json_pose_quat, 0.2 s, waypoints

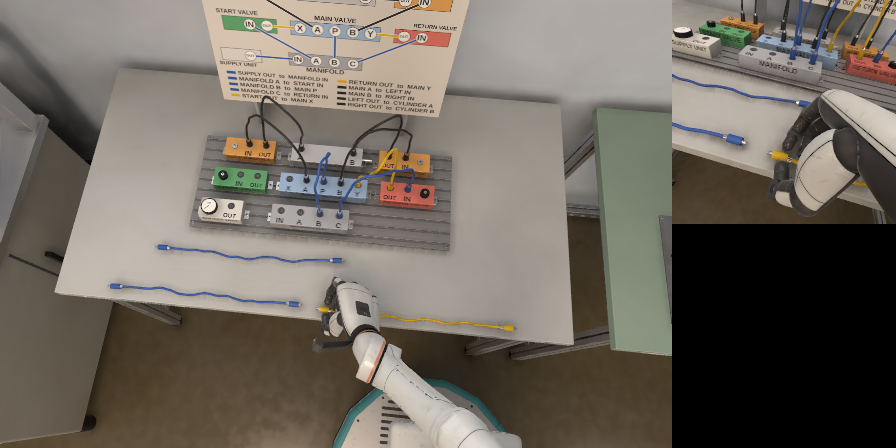R 426 364 -2, -2 44 -90, 100 -6 -5, 7, tips 25 46 154, 25 87 156, 9 61 105, -14 57 94, -31 56 84. Base. Camera 234 315 1230, 32 4 -95, 10 -99 0
{"arm": {"position": [0.426, 0.364, -0.002], "rotation": [0.172, -0.713, -0.665, -0.145], "gripper": 0.007, "thumb": [0.025, 0.046, 0.154], "index": [0.025, 0.087, 0.156], "middle": [0.009, 0.061, 0.105], "ring": [-0.014, 0.057, 0.094], "little": [-0.031, 0.056, 0.084]}, "base": [0.000, 0.000, 0.000]}

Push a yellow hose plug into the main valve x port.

{"arm": {"position": [0.425, 0.364, -0.007], "thumb": [0.025, 0.045, 0.154], "index": [0.025, 0.088, 0.156], "middle": [0.009, 0.062, 0.104], "ring": [-0.014, 0.058, 0.093], "little": [-0.030, 0.056, 0.084]}}
